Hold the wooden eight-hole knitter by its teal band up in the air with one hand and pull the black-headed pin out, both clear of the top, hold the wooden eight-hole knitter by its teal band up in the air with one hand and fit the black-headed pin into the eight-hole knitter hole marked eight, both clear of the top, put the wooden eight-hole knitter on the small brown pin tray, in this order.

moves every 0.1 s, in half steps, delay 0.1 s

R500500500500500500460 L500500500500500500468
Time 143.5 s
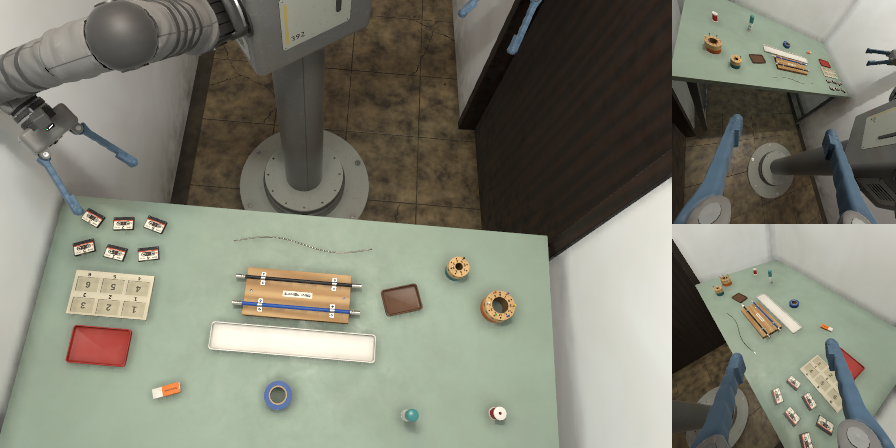C570 R402751354561559447443487419124e432668380 L593748451448559439415466540124e618779536

R522506487505498503460 L499514478498500498500
R554516466511496506460 L502536442493500497500
R587526446518494508500 L503558409489500496500
R605532436523492511460 L503568391485500497500
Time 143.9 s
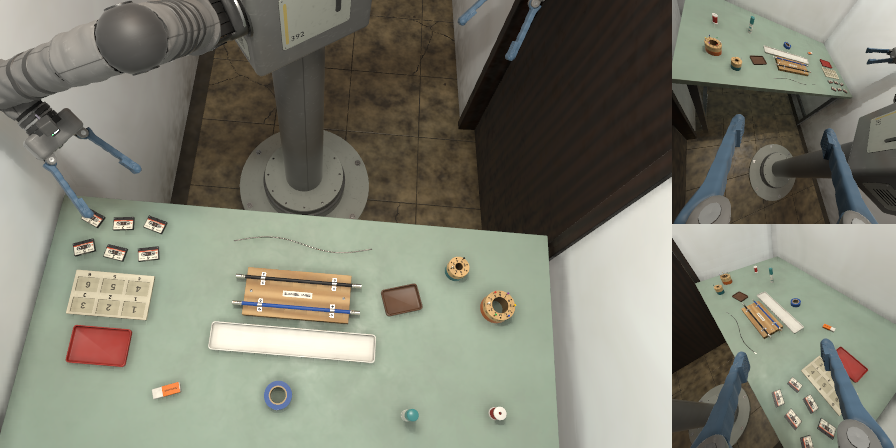C570 R407753351561561450444489418098e436669379 L593751446448559438415467540108e618780535

R609532435523492511460 L500570387485500495500e481552449
R611532435523492511460 L500572385485500495500e480554445
R611532435521492512500 L502572385484500493500e477552443
R611530435521494512500 L502572385485500495500e476550444
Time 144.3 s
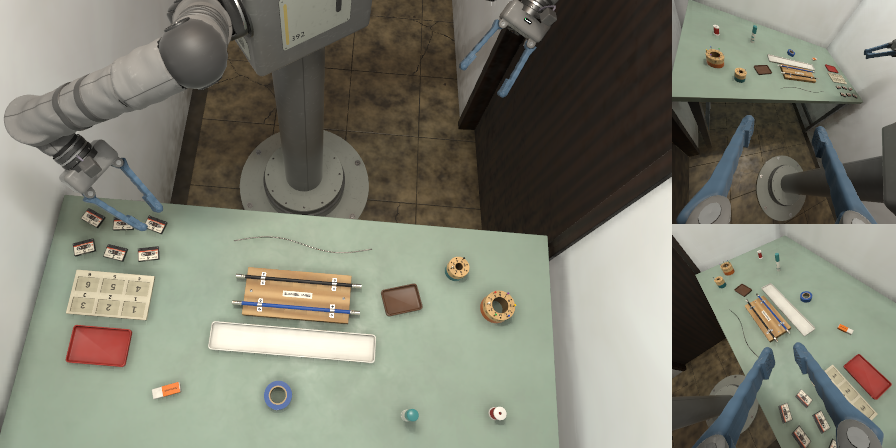C570 R425758340559571462448497414030e457673376 L593763427449555434414472544092e616787527

R611530437519494510500 L502572385483500496500e471550443
R611528437519494510500 L502572385483498496500e469550441
R611528437517494511500 L500572385484498493500e466548438
R611528437517494511500 L502572385484498493500
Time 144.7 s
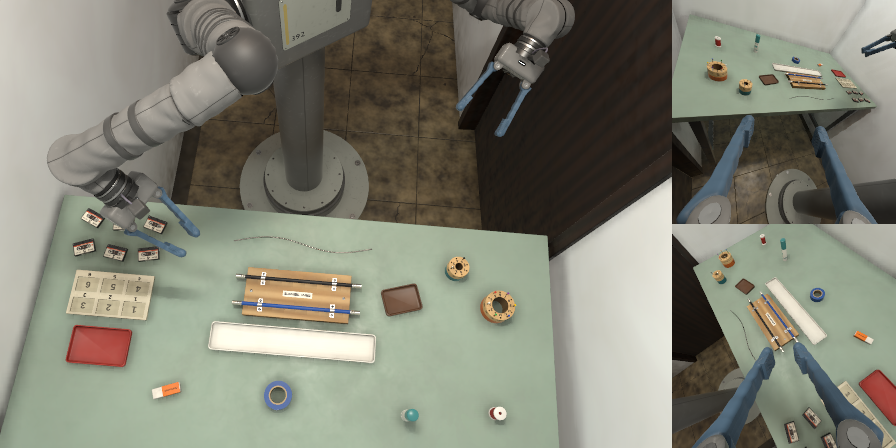C570 R443763330555579473452504413030e476679378 L594775409449550430414478546092e612795518

R611528437517494511500 L502572385484500493500
R612526439515494511500 L502572385485500495500
R614526440515494511500 L502572385485500495500
R614524440513496512500 L502572385485498495500e458534427
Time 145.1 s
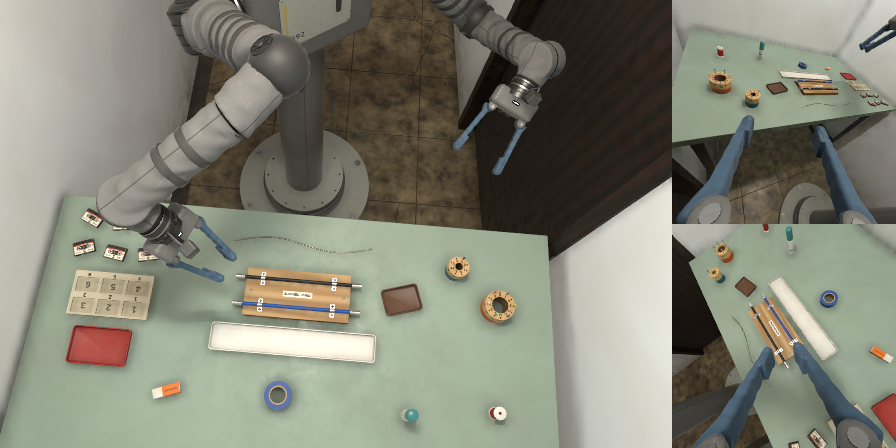C570 R461767319551585483455509411030e488685381 L594786390450546426414485549092e607801507

R614524440513496512500 L502574385484498493500e453532426
R614524440513496512500 L500572385484498493500e453528424
R614524440510496510500 L502574385484498493500e454522422
R614524440510496510500 L502572385485498495500e456514420
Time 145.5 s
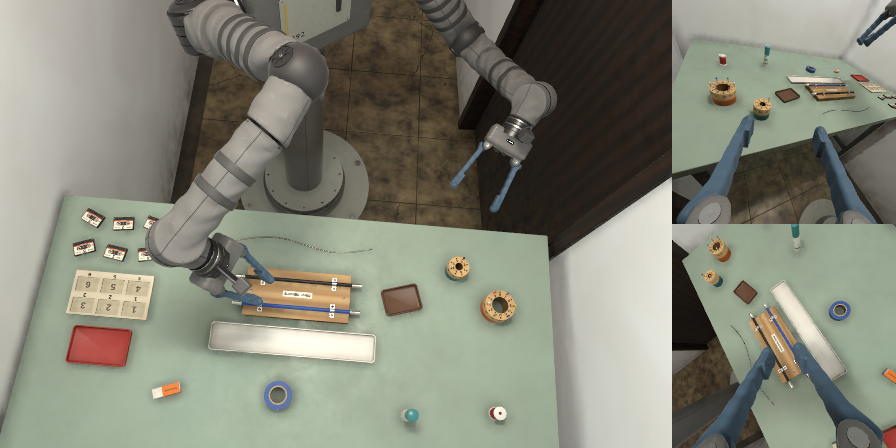C570 R480771309545589492456514411030e495692382 L594798371451541423414491550092e601806495

R614522440508496510500 L502572385487498495500e457508417
R616522442509498512500 L500572387487498495500e459502415
R616520442509498512500 L501558410489498494500
R616520442508498510500 L500538443
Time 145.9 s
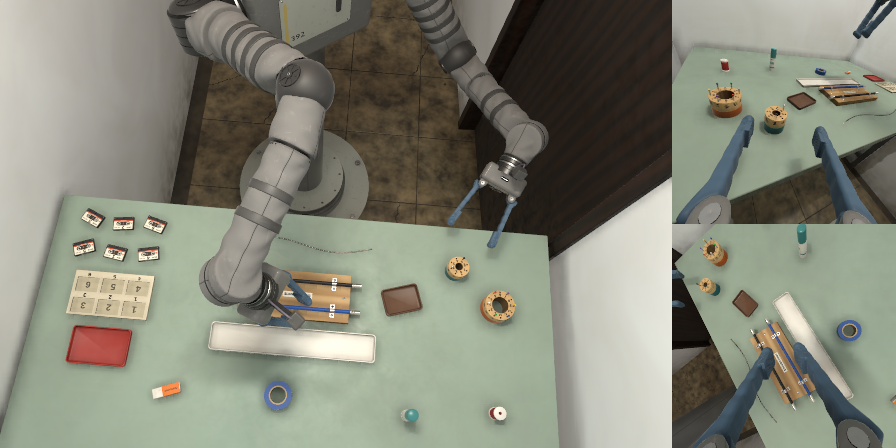C570 R499775300538592498457516411030e498699380 L594810353452536420414497550092e594807481

R593516455506498507500 L501516475
R556510474
hold
hold
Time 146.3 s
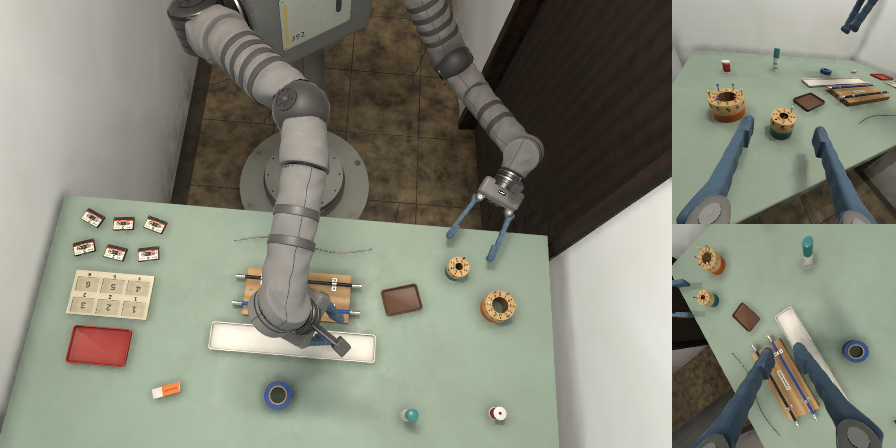C570 R513778293534594502458517411030e496707374 L594813348453534419413500550092e591807476

hold
hold
L489520478500500500482
L476538456
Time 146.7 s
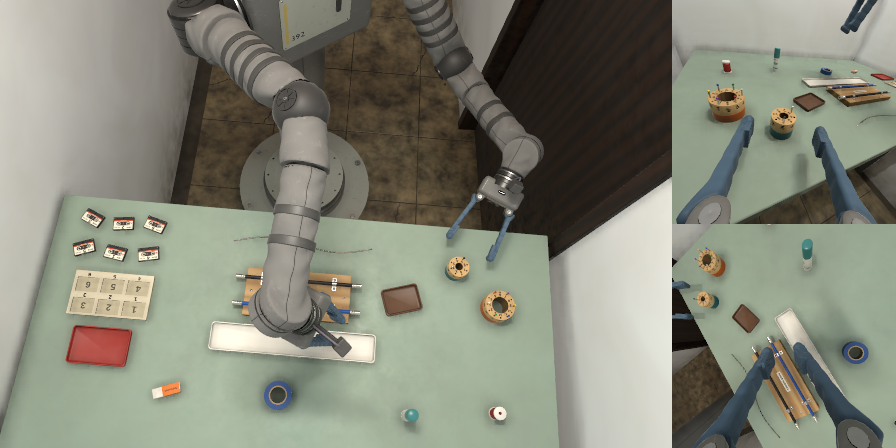C570 R513778293534594502457517411030e496707374 L594813348453534419413500550092e591807476

R500500498 L469546441
L470538445
L477526460
L484518473
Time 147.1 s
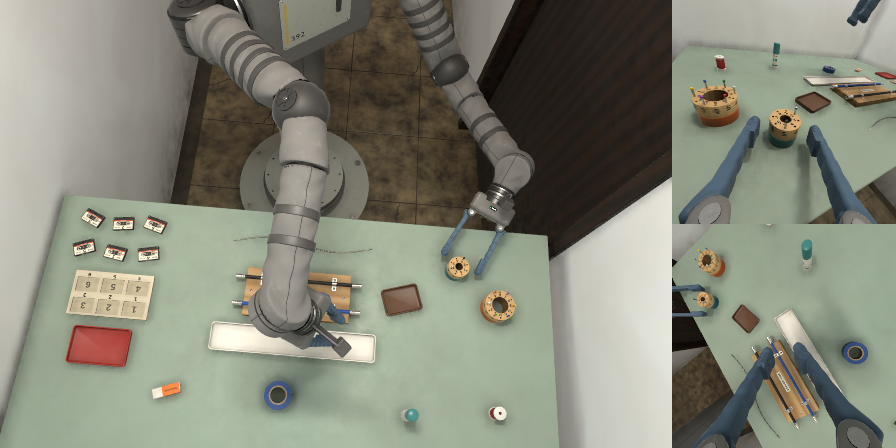C570 R513778293534594501457517411030e496707374 L590820339453534419413500550074e588806469

L490510482
L495506487
hold
hold
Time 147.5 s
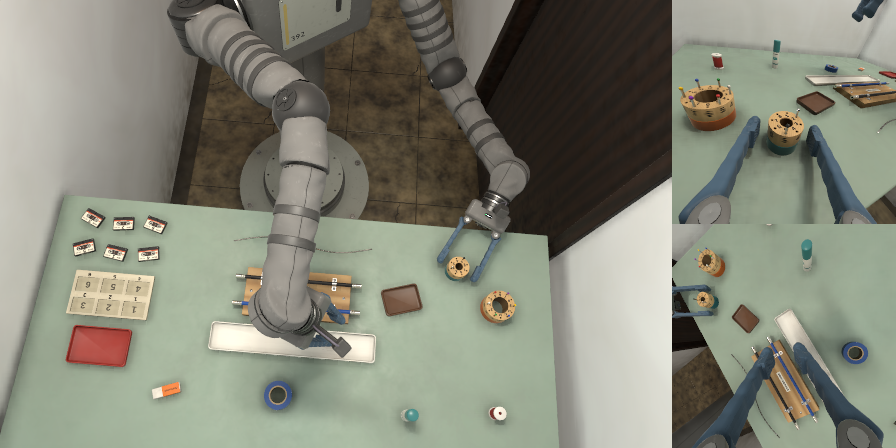C570 R513778293534594502457517411030e496707374 L588821336453534419413500550074e586806466

hold
L498500500500500500460
L498500500500500500460
L500500500500500500460
L500500500500500500460
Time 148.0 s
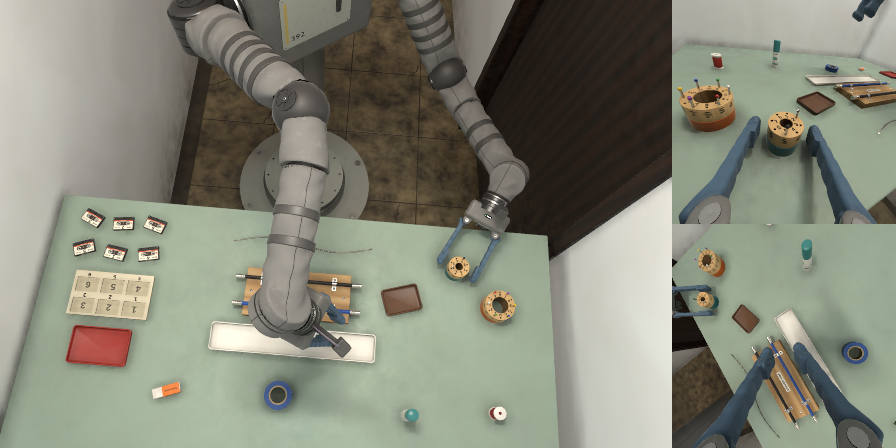C570 R513778293535594502457517411030e496707374 L588821336453534419413500550065e586806466

L500500500500500500460
L500500500500500500490
R500500502500500500483 L500498500500500500490
R503502503 L500484500500500500490
R503502505 L498466498e502498498
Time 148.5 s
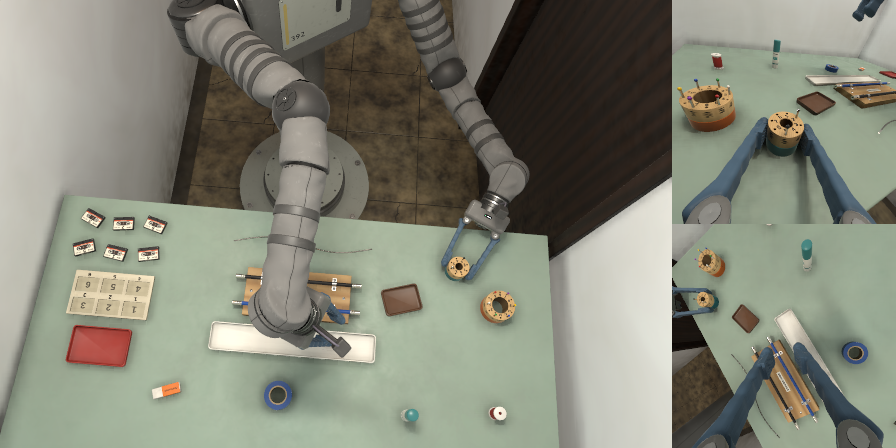C570 R513778293535594502457517411030e496707374 L588821336453534419413500550048e586806466

R504504507 L486442491e500494490
R504504509 L467426479
R504504509 L445426463499500496500
R504504509 L428436452500500490500
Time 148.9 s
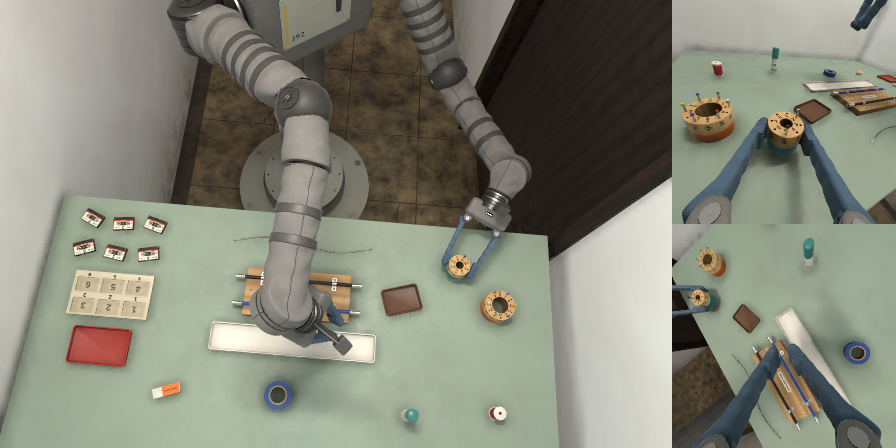C570 R514778294535594502457517411013e497707375 L586814335453534418413500550048e586805465

R504504509 L416452444499498486500
R506504509 L409464440499498486500e461488451
R506504509 L407472438499498486500e454488449
R506506509 L405478439501498485500e451484445
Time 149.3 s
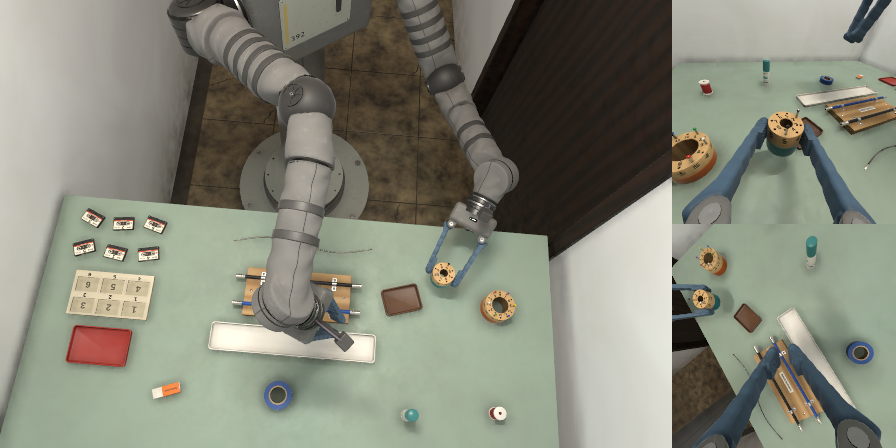C570 R515779295535594502457517411013e499706377 L573805326456537418413505549048e583803458

R504506509 L404482437501498484500e449480446
R506508509 L404484437501498484500e451476445
R506508507 L404488437501498484500e464468446
R506508507 L404490437501498485500e474460448
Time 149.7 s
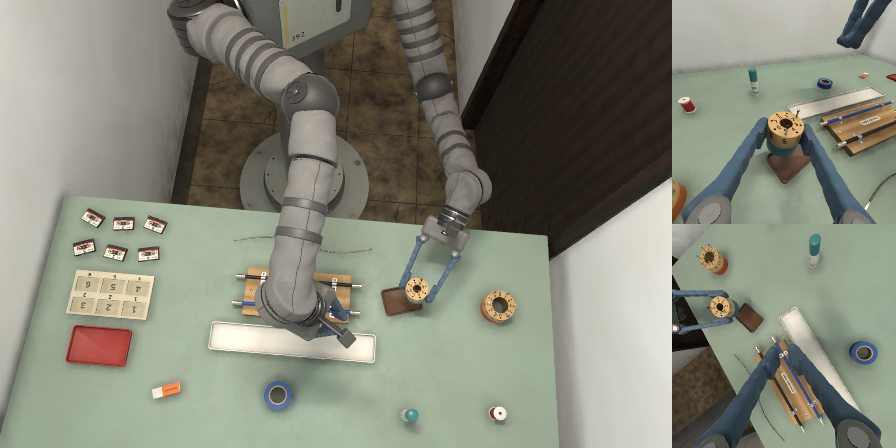C570 R515780297535594501457517411013e500707378 L557802316460541418414513549048e574799449

R506508507 L404492437501498485500e487450448
R506508507 L405494439499498484500e492442444
R505510505 L405496439499498484500e489432441
R503510505 L405498439499498484500e483424438
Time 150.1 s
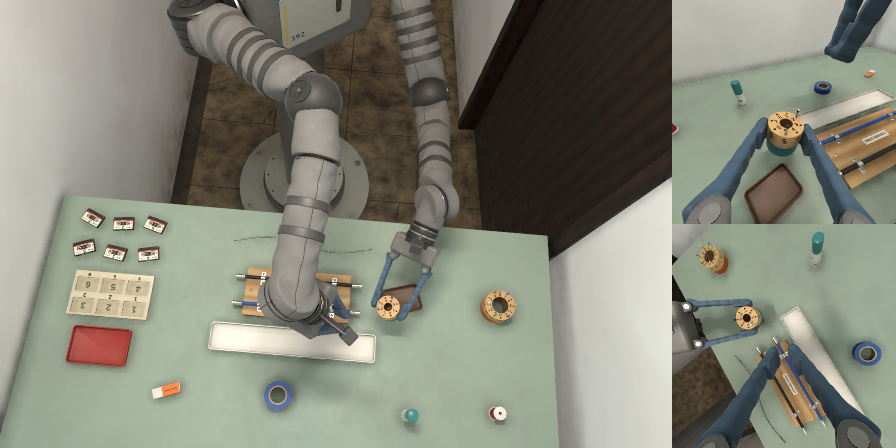C570 R516781298535594501457517411013e501707379 L541800305464545418415520548048e571792440

R505510503 L404498437501498485500e469416433
R505512503 L410498442501498485500e459414435
R506518501 L436498459e466436454
R509524502
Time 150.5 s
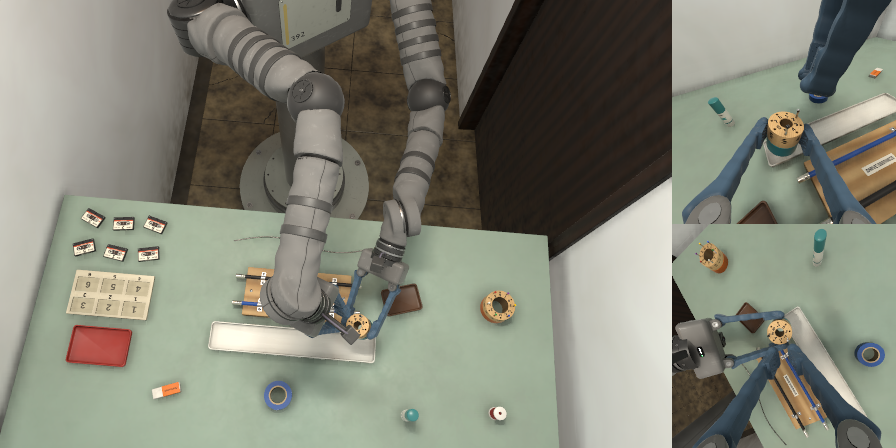C570 R517783298534594501457517411013e502708380 L526800295469547417416528547048e567779429

R508520500
R506512501
hold
hold
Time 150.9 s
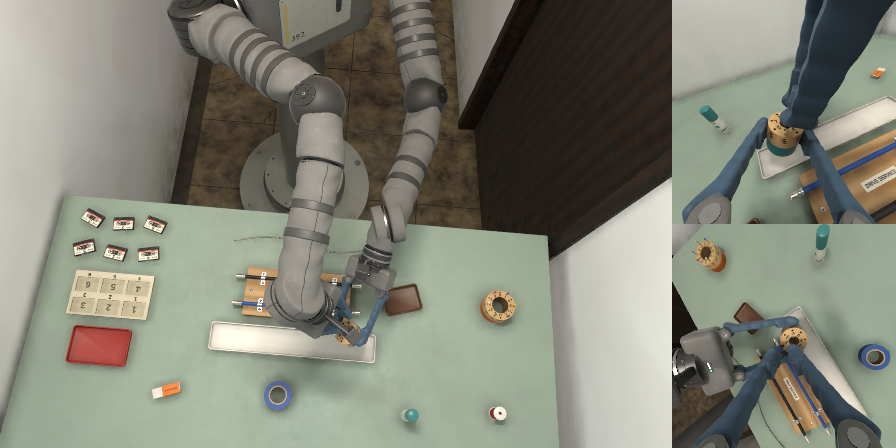C570 R518786299534594502457517411013e503710379 L522800292471548417417529547048e564775426

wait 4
R504510501500500502500
R511522502498502502500
R513530501
R511528502
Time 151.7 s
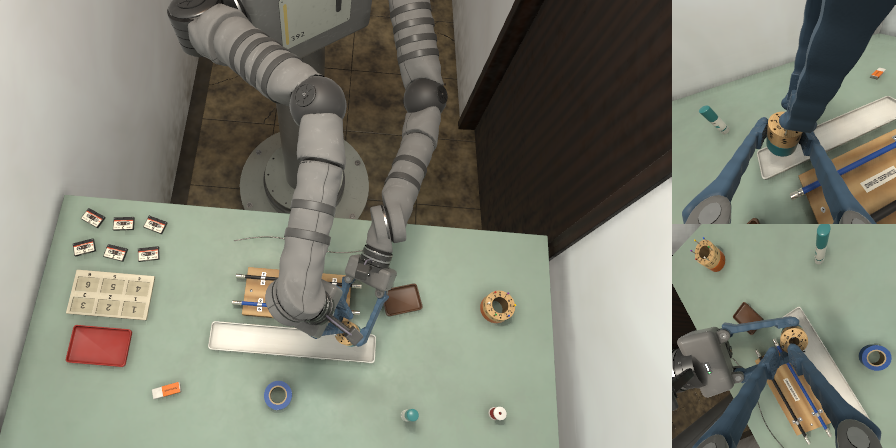C570 R519787299534594501457517411013e504711380 L522800292471548417417529547048e564775426

R506522501500500500500
R504514501
hold
R502504500
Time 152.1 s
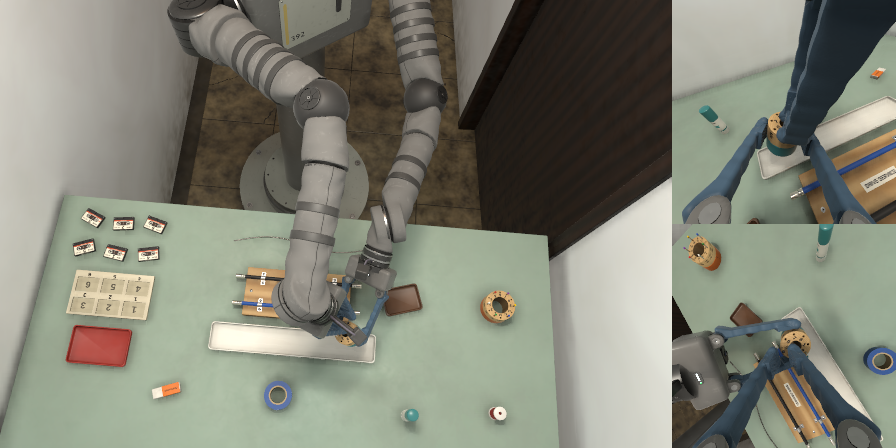C570 R520792299534594501457516411013e505713380 L522800292471548417417529547048e564775426

hold
R500500500500500500486
hold
hold
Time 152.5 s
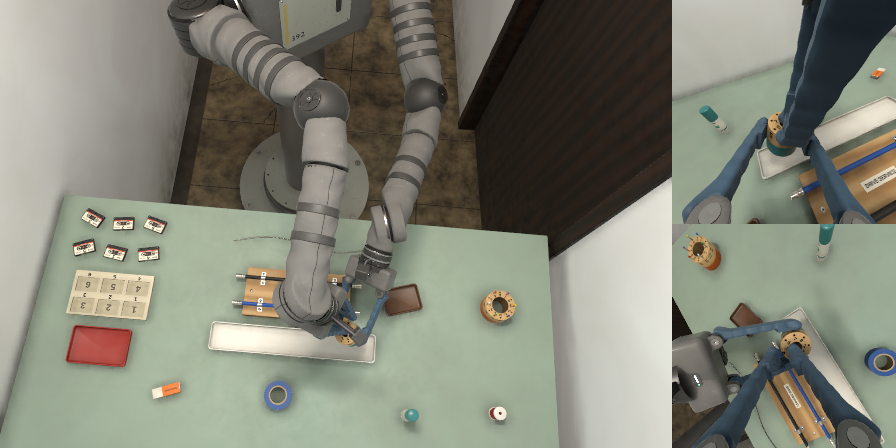C570 R521792299534594501457516411013e505713380 L522800292471548417417529547048e564775426

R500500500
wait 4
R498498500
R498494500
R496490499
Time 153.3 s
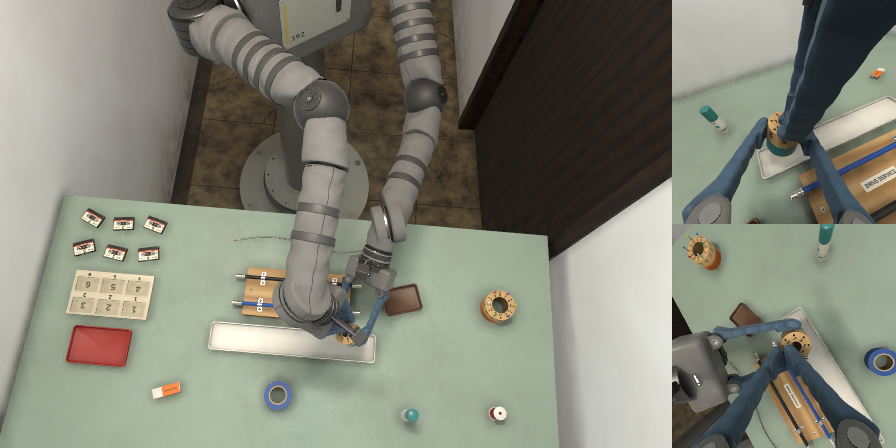C570 R521792299534594501457516411002e505713380 L522800292471548417417529547048e564775426

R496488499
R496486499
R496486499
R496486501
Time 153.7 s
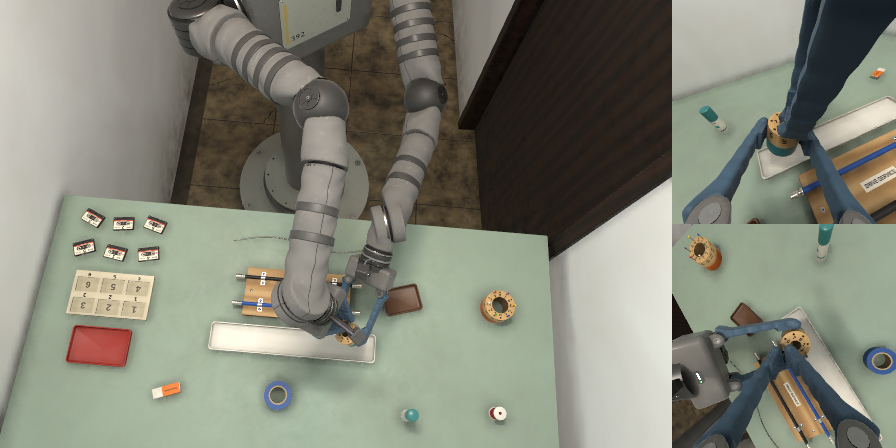C570 R520790299534594501457516411004e504712380 L522800292471548417417529547048e564775426

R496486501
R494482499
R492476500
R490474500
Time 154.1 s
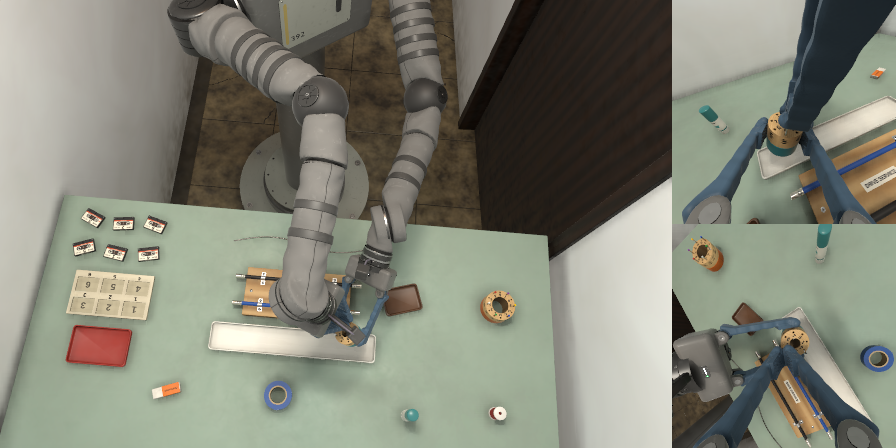C570 R519788299534594501457516411000e504711380 L522800292471548417417529547048e564775426

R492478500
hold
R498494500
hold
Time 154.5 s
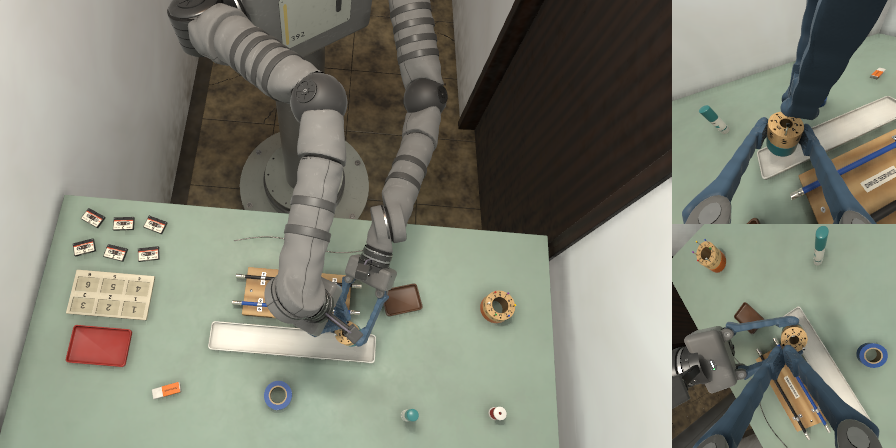C570 R518784299534594501457516411000e503709380 L522800292471548417417529547048e564775426

hold
R500500500500500500514
hold
hold
hold
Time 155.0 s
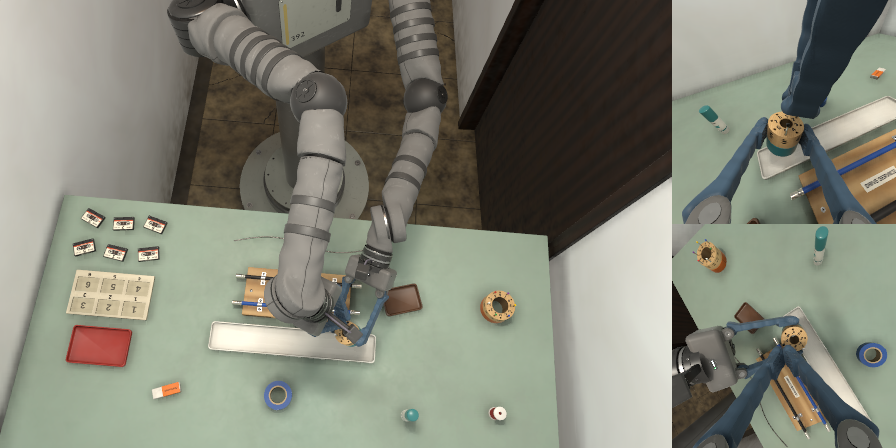C570 R518784299534594501457516411001e503709380 L522800292471548417417529547048e564775426

R500502500
R504514501
R510528500
R515538501
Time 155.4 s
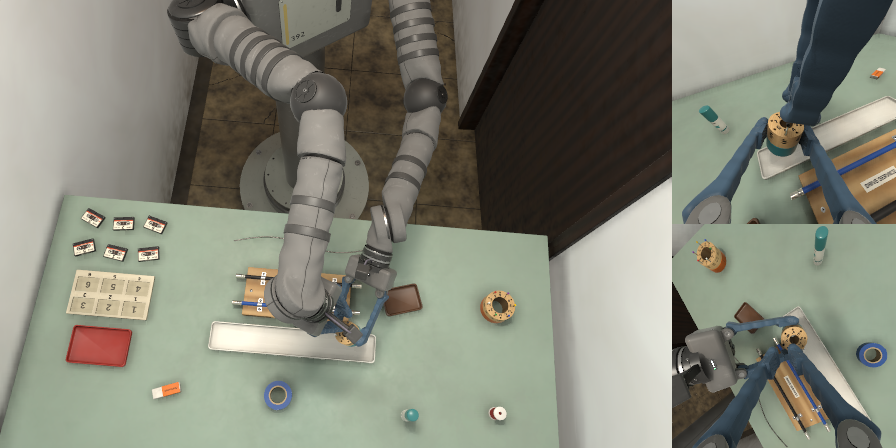C570 R518785299534594501457516411014e504709380 L522800292471548417417529547048e564775426

R515536501
R511528502
R506518501
hold
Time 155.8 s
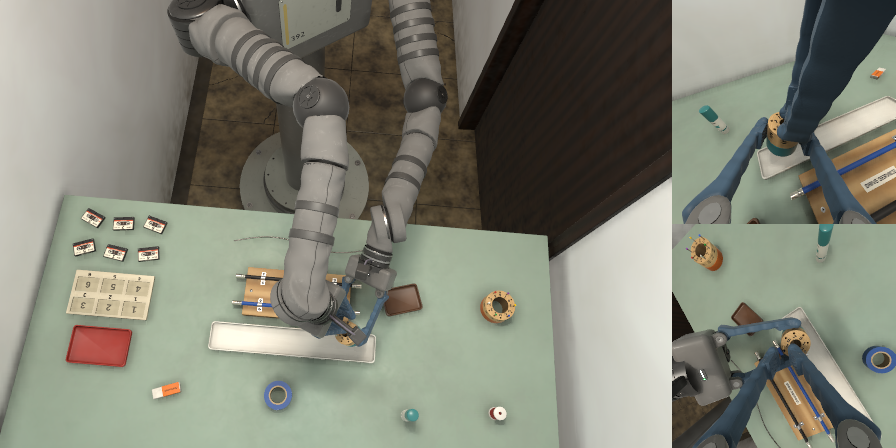C570 R520790299534594501457517411014e505713380 L522800292471548417417529547048e564775426

hold
hold
R500500500498500500486
hold
hold
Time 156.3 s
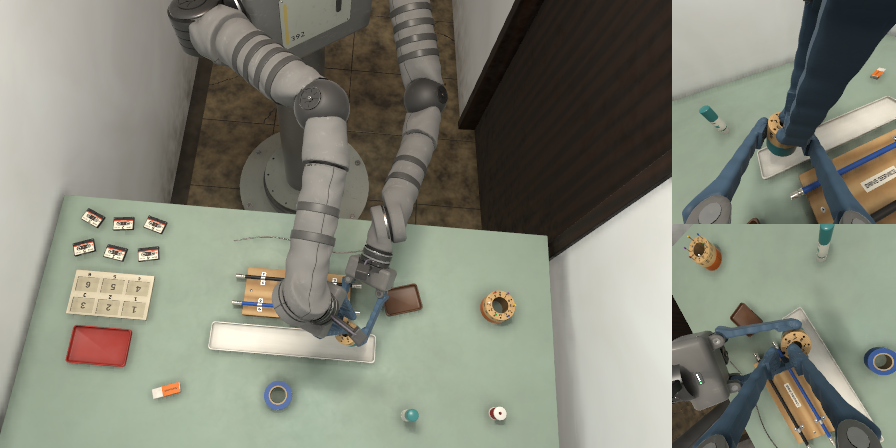C570 R521791299534594501457516411014e505713380 L521800292471548417417529547048e564775426

hold
hold
hold
R500500500
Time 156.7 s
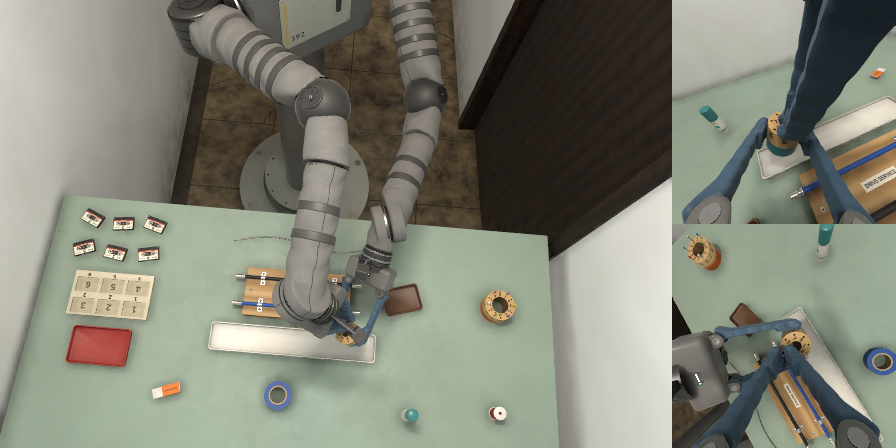C570 R521791299533594500457516411002e505713380 L522800292471548417417529547048e564775426

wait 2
R500498500
R498494500
R496492501
R496490501
hold
R498494500
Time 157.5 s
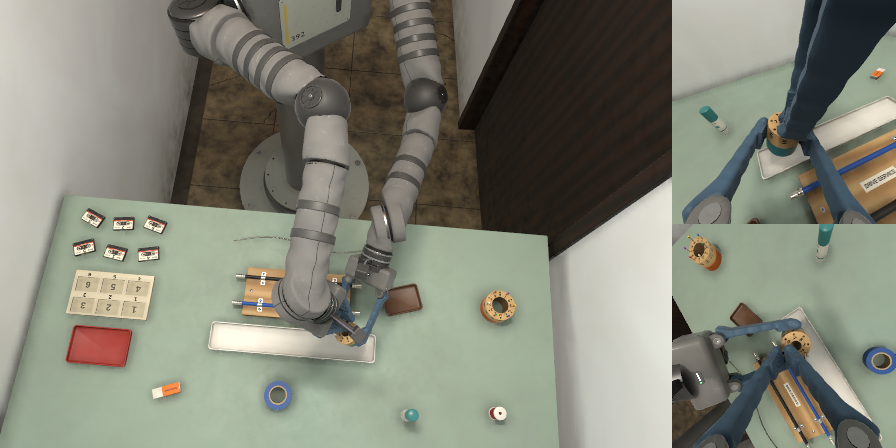C570 R520791299534594500457516411002e505713381 L521800292471548417417529547048e564775426

hold
hold
hold
hold
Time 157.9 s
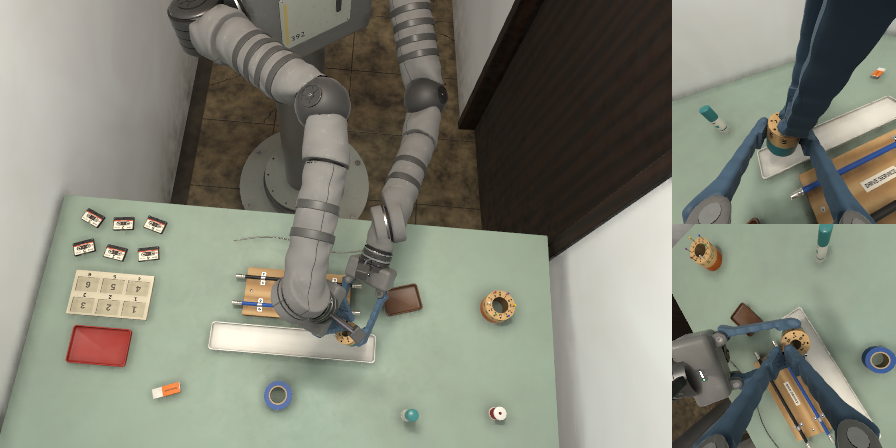C570 R520790299534594500457516411002e505712381 L522800292471548417417529547048e564775426

R498496498
R496490499
R494482499
R492476500
R490472500
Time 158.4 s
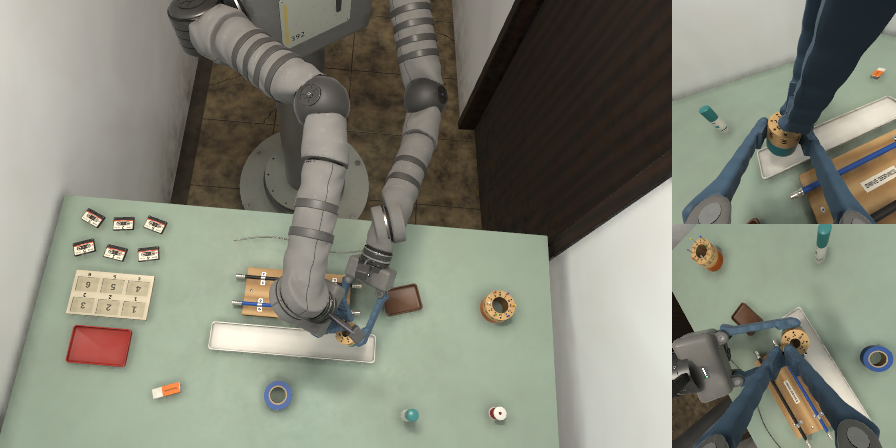C570 R519788299534594500457516411002e505711381 L522800292471548417417529547048e564775426

R490472500
hold
R496488501
R500496500502500500500
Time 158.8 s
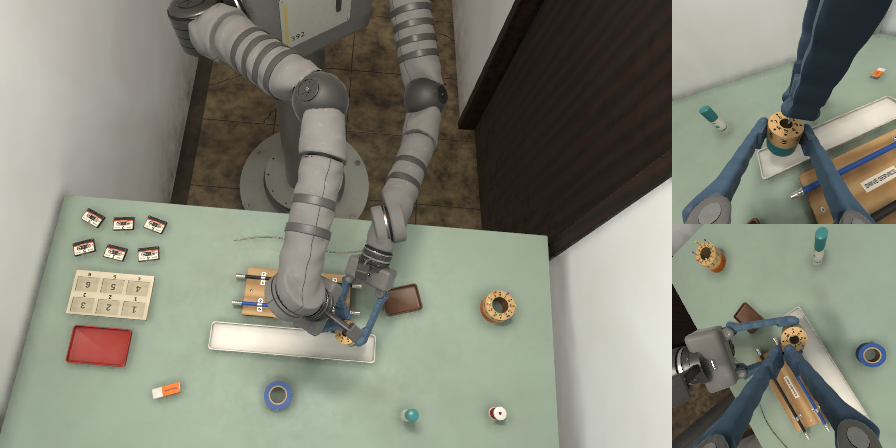C570 R518784299533594500457516411002e504709381 L522800292471548417417529547048e564775426

hold
hold
hold
R500508482
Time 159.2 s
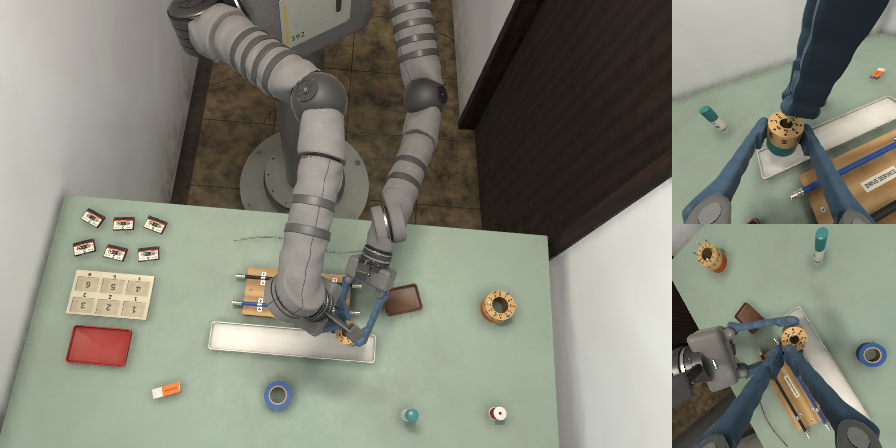C570 R518784299534594501457516411002e504709381 L522800292471548417417529547048e564775426

R500514463
R501520449
R503520448
R502518463
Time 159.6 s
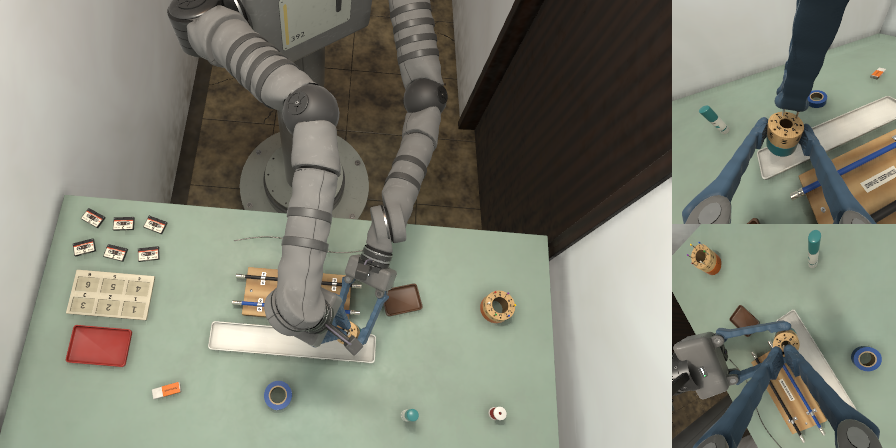C570 R518786293533594502457517411002e500711376 L522800292471548417417529547048e564775426

R504514479
R502510491
R503508497
R502506500498500500500
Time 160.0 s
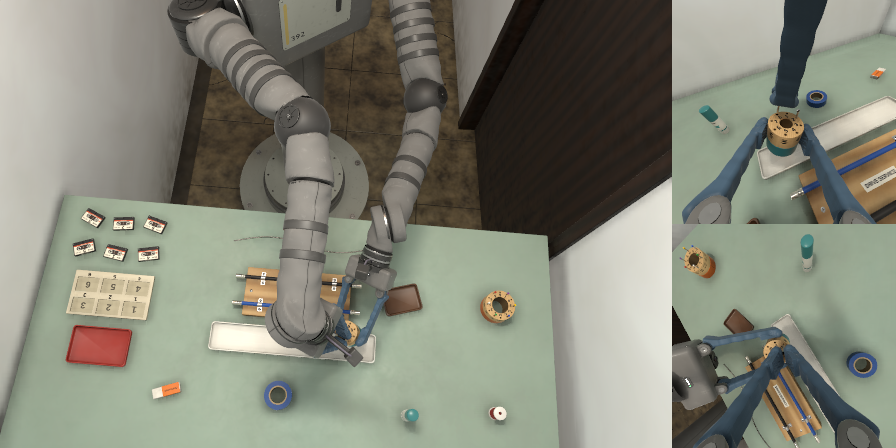C570 R519788290534594501457516411002e497715372 L522800292471548417417529547048e564775426

hold
hold
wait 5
R502502500
R502504502
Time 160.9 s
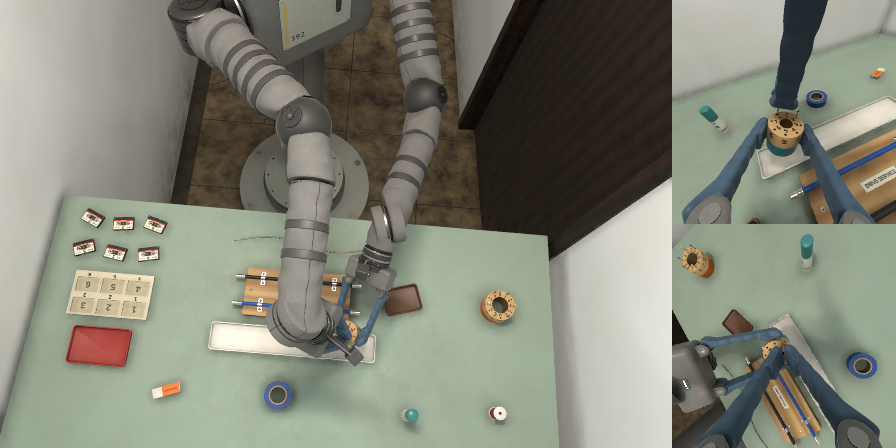C570 R519789290533594500457516411002e497715372 L522800292471548417417529547048e564775426

R502506502
R504508501
R504510499
R504512499
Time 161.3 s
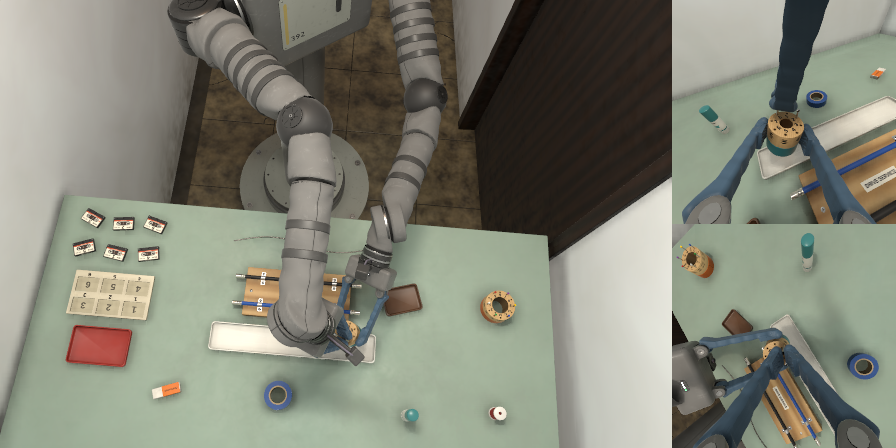C570 R519790290533594500457516411002e497716372 L522800292471548417417529547048e564775426

R504512499
R504512499
R504510501
hold
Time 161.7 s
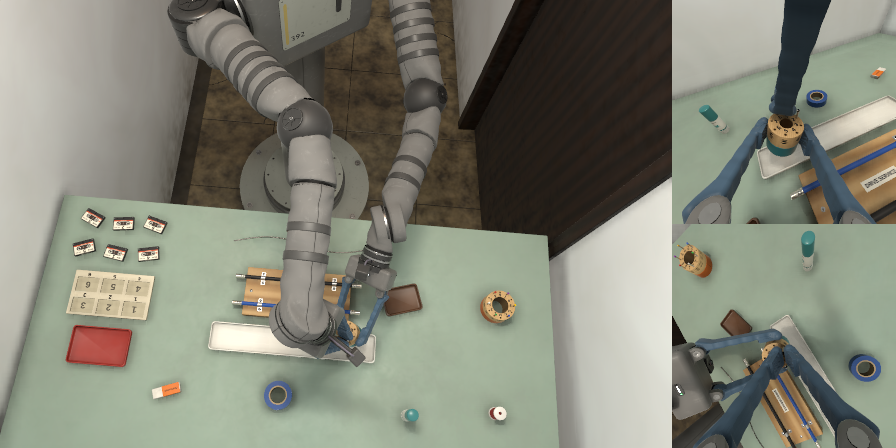C570 R520792290533594500457516411002e498717372 L522800292471548417417529547048e564775426

hold
hold
R502506500
R504508499
R504510501
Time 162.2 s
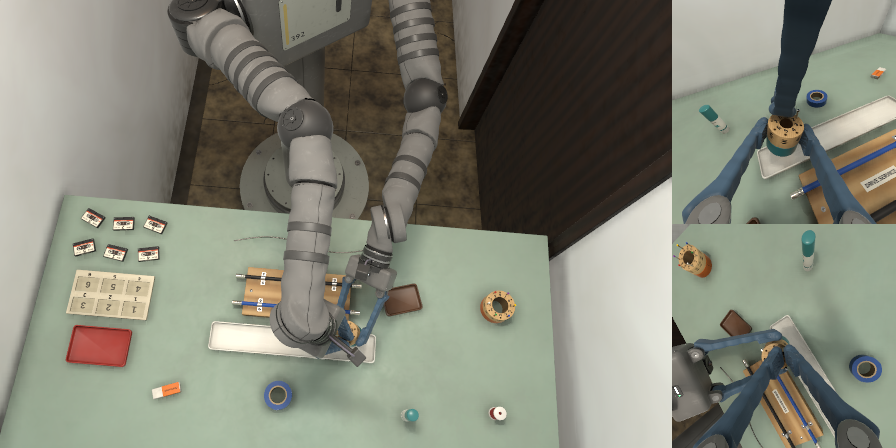C570 R520792290533594500457516411002e498717372 L522800292471548417416529547048e564775426

R504510501
hold
hold
hold
R502504502500500500510
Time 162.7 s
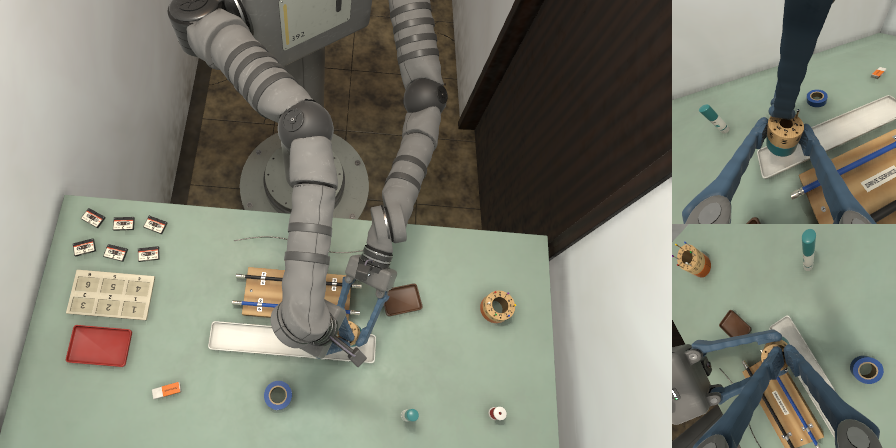C570 R520793290533594500457515411002e498718372 L522800292471548418416529547048e564775426

R502504502500500500508
hold
hold
hold
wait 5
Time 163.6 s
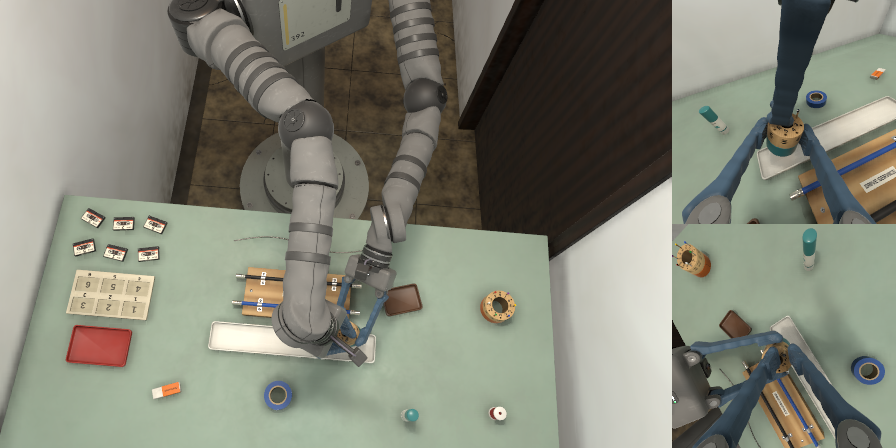C570 R521793290534594500457516411014e498718372 L521800292471548417417529547048e564775426

hold
R498492498
R494484499
R487466499
R481450498 L507500505500500502500
R467434489 L534500525500496508500e550516524
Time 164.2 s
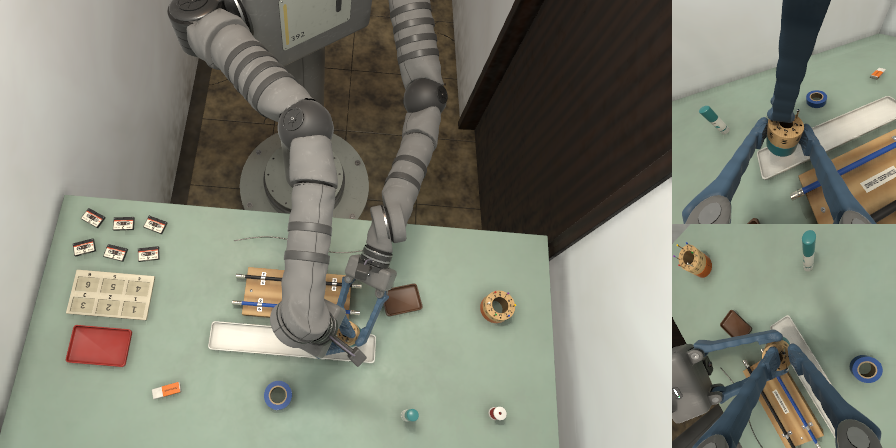C570 R520791290533594500457516411014e498717372 L521800292471548417417529547048e564775426

R453424480 L568502551498492519500e587538551
R442424468 L593506570497490525500
R434428461500500500540 L601512578498490529500
R429434454500500500540 L603516578499490531500
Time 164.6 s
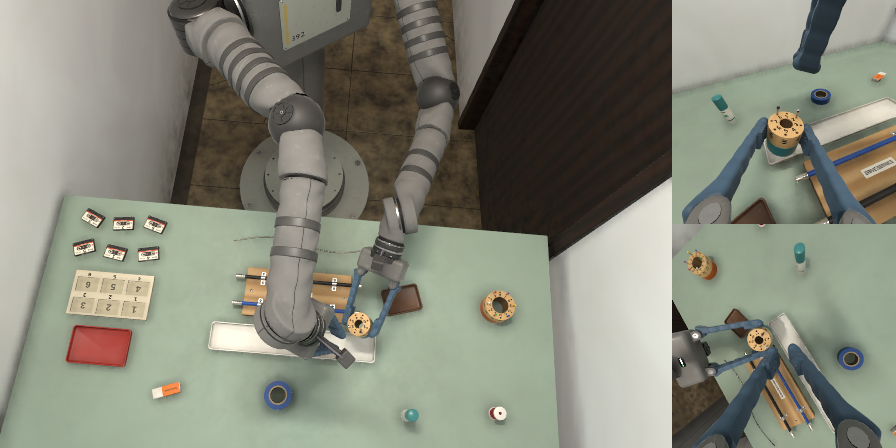C570 R513780287534594500457515411014e493711370 L530800298471545416413523543048e575779432

R429440454500500500540 L603524578499488531500
R447458464500500500540 L600540574497488531500
R471476480500500500520 L588552567496488529500
R492492493 L562544548
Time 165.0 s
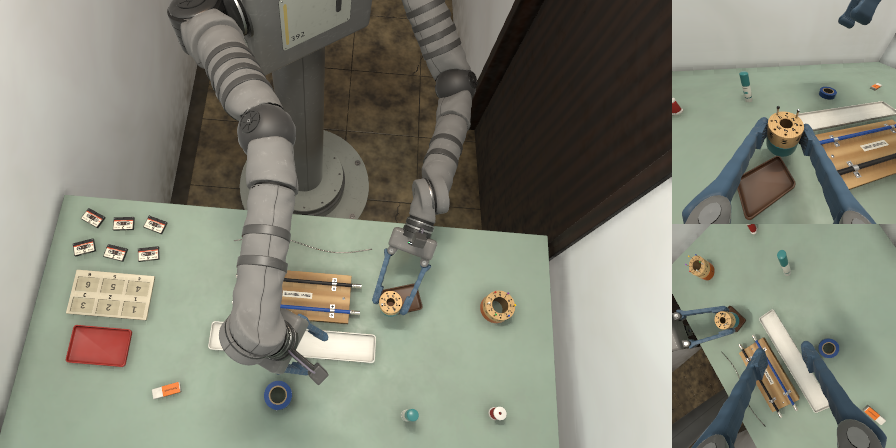C570 R502770280533594500457515411058e480709363 L547804311469539413407508537048e588790448

L532526526498496511500
hold
hold
hold
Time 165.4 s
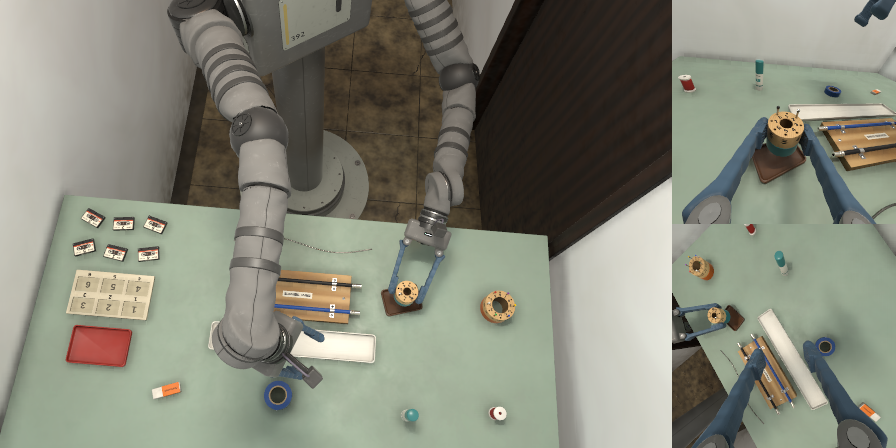C570 R501769279533594500457515411060e479709363 L554809317469535412406500534048e591795456

hold
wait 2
L500528498
L500552498
L500564500
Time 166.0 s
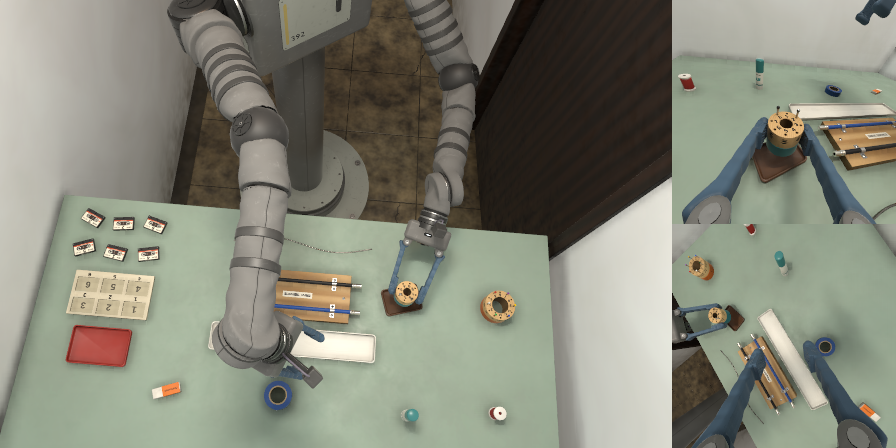C570 R501769279533594500457515411060e479709363 L555811317469536412406500534048e591796456

L500552500
L502534500500498500500
L500524500502498500510
hold
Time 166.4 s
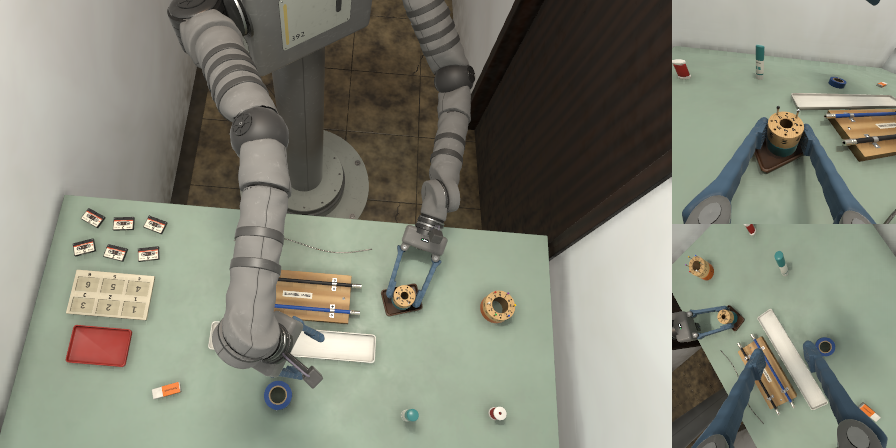C570 R501769279533594500457515411060e479709363 L555820317469535412406500533048e588798457

L500506500500500500500
hold
hold
hold
